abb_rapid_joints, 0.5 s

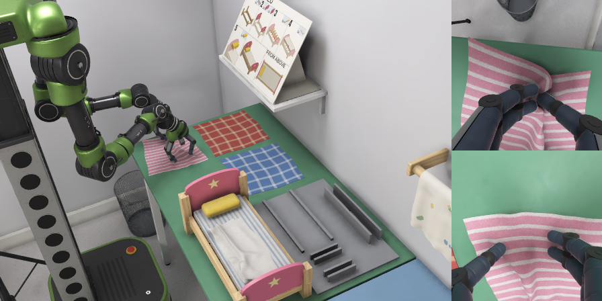R joints -40 -3 95 -29 -61 -133, 435 12 28, 3 0 -100, -100 -1 -3, 54, tips 0 -36 146, 12 35 147, -12 35 147. L joints -10 -16 107 -8 -53 -166, 412 174 20, -4 0 -100, 100 1 -4, 0, tips 0 22 143, 12 6 144, -12 7 143. Torso joints 678. Base. Camera 22 -1592 1292, 28 74 -61, 91 -41 -8
T_ROB_R: MoveAbsJ [-40.1,-2.9,94.8,-29.2,-61.0,-133.3], vmax, fine, tool0;
T_ROB_R: g_MoveTo 54.0;
T_ROB_R: Set_thumb [0.0,-36.2,145.7];
T_ROB_R: Set_index [11.5,34.9,146.7];
T_ROB_R: Set_middle [-11.5,34.8,147.1];
T_ROB_L: MoveAbsJ [-10.2,-16.4,106.8,-8.4,-53.1,-166.5], vmax, fine, tool0;
T_ROB_L: g_MoveTo 0.0;
T_ROB_L: Set_thumb [0.0,22.1,143.2];
T_ROB_L: Set_index [11.5,6.0,143.6];
T_ROB_L: Set_middle [-11.5,7.1,143.1];
Set_torso [678.3];
Set_base [0.0,0.0,0.0];

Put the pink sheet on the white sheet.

T_ROB_R: MoveAbsJ [-42.5,-5.2,94.4,-30.3,-60.5,-129.7], vmax, fine, tool0;
T_ROB_R: g_MoveTo 53.7;
T_ROB_R: Set_thumb [0.0,-35.9,145.7];
T_ROB_R: Set_index [11.5,34.8,146.8];
T_ROB_R: Set_middle [-11.5,35.1,147.1];
T_ROB_L: MoveAbsJ [-10.2,-16.4,106.7,-8.4,-53.1,-166.5], vmax, fine, tool0;
T_ROB_L: Set_thumb [0.0,5.8,137.3];
T_ROB_L: Set_index [11.5,17.0,137.6];
T_ROB_L: Set_middle [-11.5,16.4,137.3];
Set_base [0.0,-0.1,0.0];
